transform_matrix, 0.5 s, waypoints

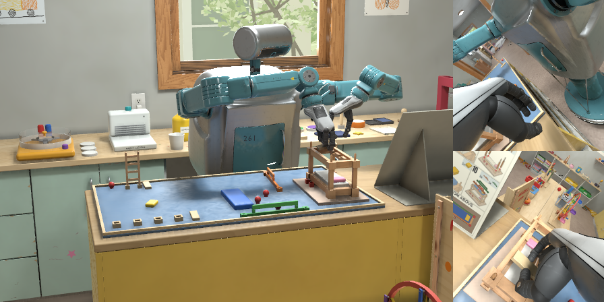R 534 47 130, -16 18 -97, 97 -15 -19, 7, tips 18 31 106, 18 62 108, 6 45 63. L 338 224 121, 0 0 -100, 23 97 0, 22, tips 15 -28 124, 23 -65 125, 6 -65 125. Base. Camera 2159 -974 591, -89 38 -24, 39 92 -1
right matrix: 0.182 0.970 -0.162 0.534 0.971 -0.152 0.184 0.047 0.154 -0.191 -0.969 0.130; gripper: 0.007; thumb: 0.018 0.031 0.106; index: 0.018 0.062 0.108; middle: 0.006 0.045 0.063
left matrix: -0.972 0.233 0.000 0.338 0.233 0.972 -0.004 0.224 -0.001 -0.004 -1.000 0.121; gripper: 0.022; thumb: 0.015 -0.028 0.124; index: 0.023 -0.065 0.125; middle: 0.006 -0.065 0.125
base: 0.000 0.000 0.000

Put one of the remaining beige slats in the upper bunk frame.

right matrix: 0.180 0.968 -0.175 0.532 0.981 -0.162 0.111 0.044 0.079 -0.191 -0.978 0.116; gripper: 0.000; thumb: 0.018 0.037 0.103; index: 0.019 0.055 0.104
left matrix: -0.972 0.233 0.000 0.338 0.233 0.972 -0.004 0.224 0.000 -0.004 -1.000 0.121; index: 0.023 -0.065 0.126; middle: 0.006 -0.066 0.125
